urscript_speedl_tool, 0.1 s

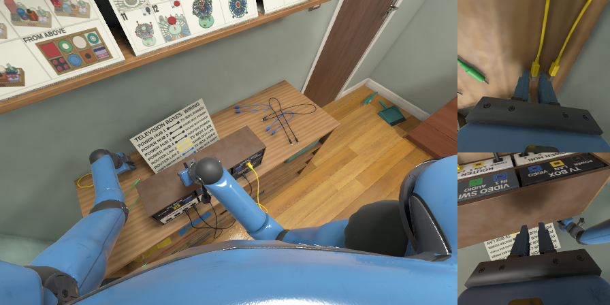R -156 631 296, -46 82 34, -77 -17 -61, 21. L -504 853 445, 4 94 34, -47 -28 84, 22. Base. Camera 873, 0 85 53, 100 0 0

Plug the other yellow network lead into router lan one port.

speedl(in_tool([0.000, 0.000, 0.000, 0.00, 0.00, 0.00]), a=5) # right
rq_move(197) # right
speedl(in_tool([0.000, 0.000, 0.000, 0.00, 0.00, 0.00]), a=5) # left
rq_move(254) # left
set_base([0.000, 0.000, 0.00])
